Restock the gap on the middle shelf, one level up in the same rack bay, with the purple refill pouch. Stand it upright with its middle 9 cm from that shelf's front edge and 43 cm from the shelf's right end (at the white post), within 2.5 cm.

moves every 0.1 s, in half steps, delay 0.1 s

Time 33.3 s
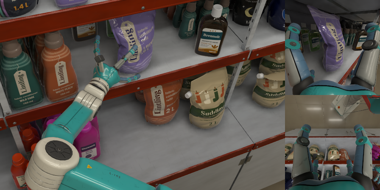C549 R632653388500600500407500537126t500427623i572500623m500572623r428500623e657635330 L493696456541493591556424469126t500590612i589500612m500412613r411500612e463669342

L482492455
L489496475
L494498490
hold
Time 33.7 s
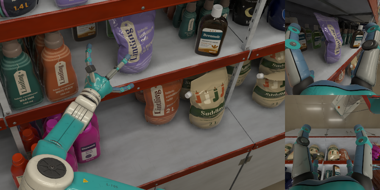C549 R632653388500600500407500537126t500427623i572500623m500572623r428500623e657635330 L489694446541493591556424469126t500590612i589500612m500410612r410500612e462667332

hold
hold
hold
hold
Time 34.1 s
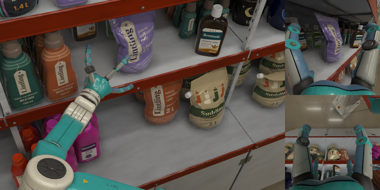C549 R632653388500600500407500537126t500427623i572500623m500572623r428500623e657635330 L489694445541493591556424469126t500590612i589500612m500410612r410500612e462667332

hold
hold
hold
hold
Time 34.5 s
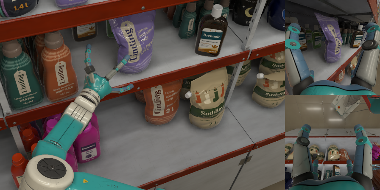C549 R632653388500600500407500537126t500427623i572500623m500572623r428500623e657635330 L489694445541493591556424469126t500590612i589500612m500410612r410500612e462667332

done
